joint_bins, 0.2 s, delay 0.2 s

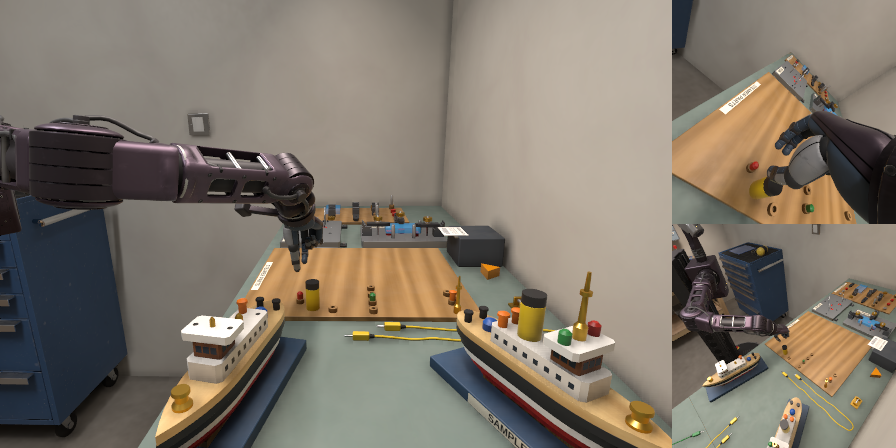R joints 77 93 -87 85 122 -52 -54, 419 -479 99, 6 1 -100, 85 52 6, 22, tips 13 22 104, 20 56 105, 5 57 106, -8 34 55, -18 32 50. Torso joints 653. Base. Camera -98 -955 357, 77 58 -26, 60 -80 -1

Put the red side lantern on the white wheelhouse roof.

124 126 126 125 134 132 120 70 128 128 128 128 128 128 128 128 128 128 128 128 128 128 128 128 128 128 128
